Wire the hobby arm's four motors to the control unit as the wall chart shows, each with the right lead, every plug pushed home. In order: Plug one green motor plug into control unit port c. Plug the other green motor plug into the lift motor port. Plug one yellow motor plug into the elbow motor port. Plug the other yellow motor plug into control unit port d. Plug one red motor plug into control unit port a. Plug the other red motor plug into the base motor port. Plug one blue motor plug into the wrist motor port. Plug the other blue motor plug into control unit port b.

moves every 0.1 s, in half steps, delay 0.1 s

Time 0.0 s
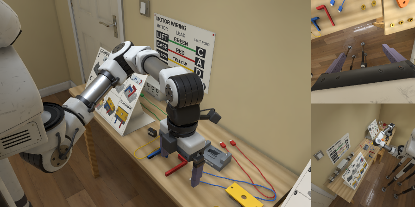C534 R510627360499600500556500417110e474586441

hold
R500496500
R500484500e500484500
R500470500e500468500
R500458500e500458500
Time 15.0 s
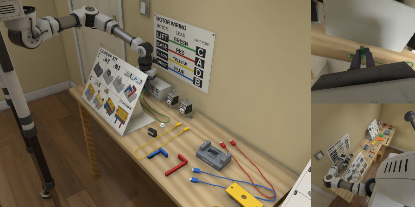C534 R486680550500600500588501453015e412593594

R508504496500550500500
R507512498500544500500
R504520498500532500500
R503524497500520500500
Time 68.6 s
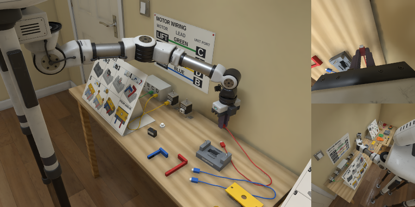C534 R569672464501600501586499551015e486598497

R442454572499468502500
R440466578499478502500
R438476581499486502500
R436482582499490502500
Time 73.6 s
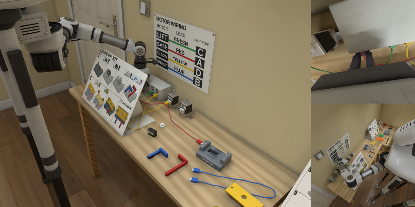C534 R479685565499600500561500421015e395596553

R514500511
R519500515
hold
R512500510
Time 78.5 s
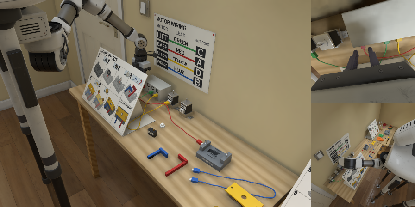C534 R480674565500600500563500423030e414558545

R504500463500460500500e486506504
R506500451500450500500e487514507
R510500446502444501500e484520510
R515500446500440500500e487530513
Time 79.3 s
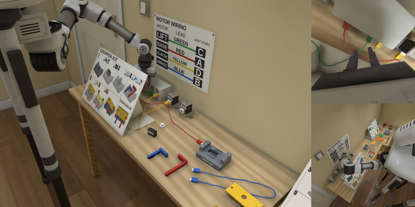C534 R486675544500600500599500489030e410568549

R534500451500440500500
R533500452500440500500
R532502454498440499500
R532500454498440499500
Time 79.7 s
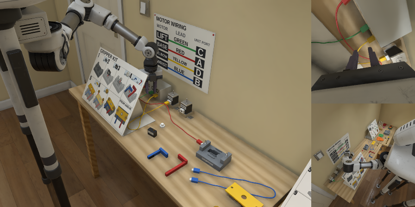C534 R494675534500600501594500534030e416571549

R532500451500440500500
R534500451500440500500
R533500452501440498500
R532500454501440498500
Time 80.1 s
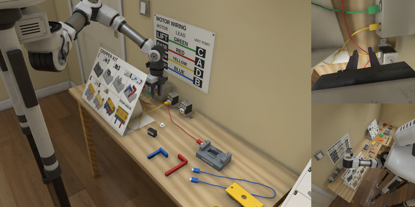C534 R501675523499600500569500572030e426571547

R533500452500440500500e546492481
R533502452498440499500e548494479
R533502452500440500500
R532500454500440500500
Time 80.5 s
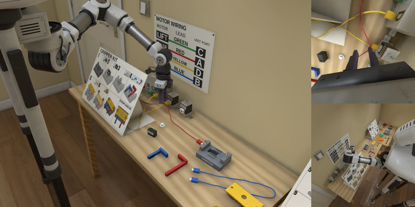C534 R508675513500600500530500595030e436569543

R533500452501440498500
R533500452501440498500e533522488
R533500452498440499500e532528489
R532502454498440499500e540514479
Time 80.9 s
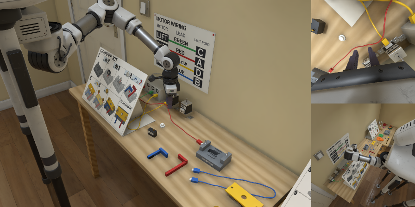C534 R515675502500600500485500599030e445571539

R533500452500440500500
R532502451500440500500
R533502452501440498500
R533500452501440498500
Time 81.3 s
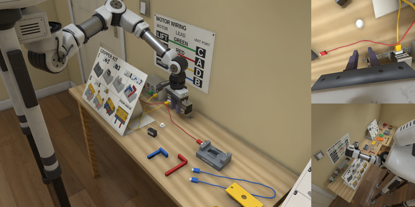C534 R523675492500600500443500582030e454573533

R532500454500440500500
R530500453500440500500
R533502452501440498500
R533500452501440498500
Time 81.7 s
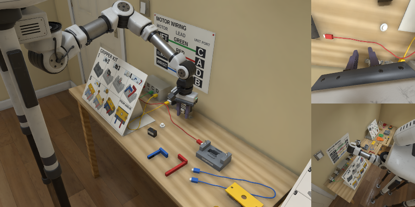C534 R530675481499600500412499548030e463573526

R533500452498440499500
R532502454498440499500
R532504454500440500500
R533506452501440498500
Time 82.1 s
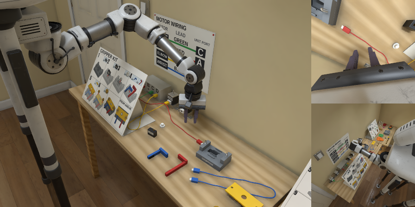C534 R537676471500600500400500504030e471574518

R532508451501442498500
R526514454500446500500
R523522462500452500500
R517530473501466498500
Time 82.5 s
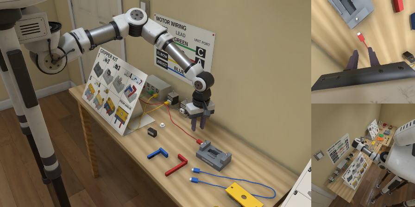C534 R544678461499600500407499462030e479576508

R511532480501478498500
R505528491500488500500
R503520497
R501510498
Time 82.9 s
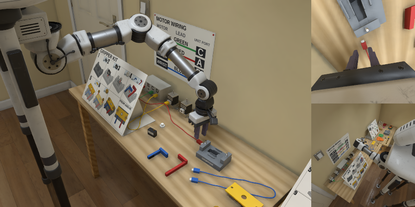C534 R546684458499600501414500448030e482581502

hold
hold
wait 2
R497504497
R495510496498502499500
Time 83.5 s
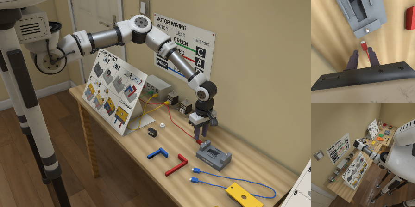C534 R546685457500600500414500449030e482582502

R494516495
R495522496500502500500
R498524496
R500522500
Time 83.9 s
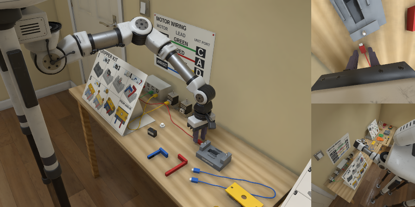C534 R545689456500600500413500450030e483583502

R500518500
R500512500
hold
R502506501500500500470
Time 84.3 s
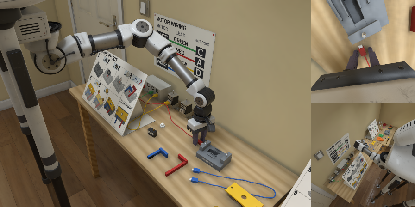C534 R545692456500600500413500450030e483586501

hold
hold
R500506500
hold
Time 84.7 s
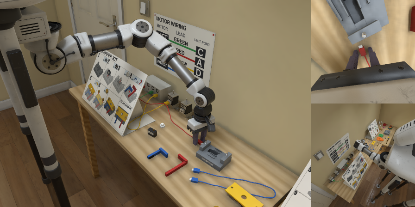C534 R545692456500600500413500450028e483586501

hold
hold
hold
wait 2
R502498504501506498500
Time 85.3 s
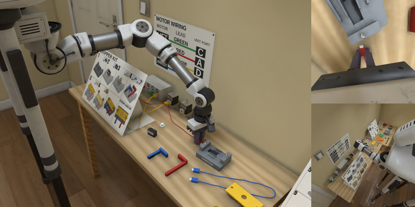C534 R545692456500600500413500450015e483586501

R502488507500514500500
R501468506500526500500
R498454506500538500500
R497448510500548500500
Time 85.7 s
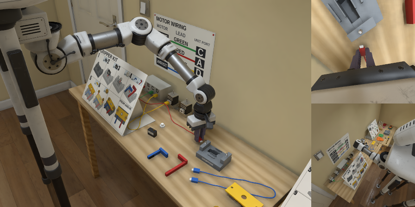C534 R545687457500600500407500464015e482584503

R495450516502554501500
R493458518500558503500
R494466521499558502500
R492470522500558500500
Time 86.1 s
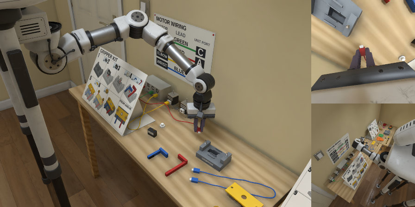C534 R544677461500600500400500505015e479578507

R491472524500558500500
R491472521500558500500
R492472522500558500500
R492470522502558501500
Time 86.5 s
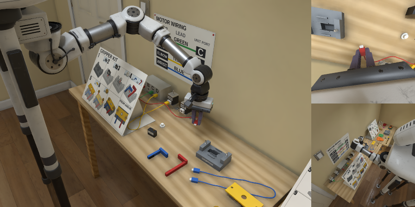C534 R542671465500600500412500547015e475576513

R491472524502558501500
R491474524499558502500
R490476525499558502500
R487478528500558500500
